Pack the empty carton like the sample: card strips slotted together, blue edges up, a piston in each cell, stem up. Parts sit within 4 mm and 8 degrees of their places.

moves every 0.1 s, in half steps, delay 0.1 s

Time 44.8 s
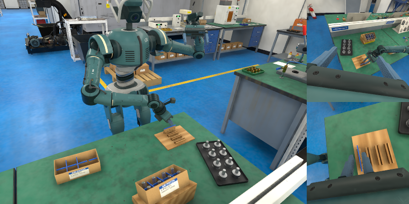C531 R531665470548582530553500415022e431611447 L561563516501548412400504501110e586597602

hold
hold
R517514511
R531530520500502498500
R527536516
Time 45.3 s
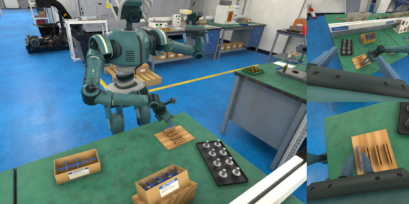C531 R533666470548582530553500415022e432611448 L561563516501548412400504501110e586597602

R515534509
R506524504
R502514500
hold
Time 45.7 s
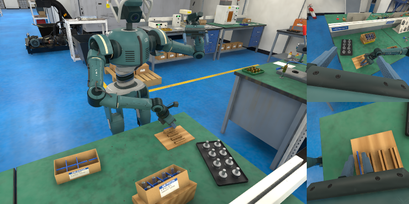C531 R537673473549582530552500415022e436615450 L561563516501548412400504501110e586597602

hold
R500500500500500500478
hold
hold
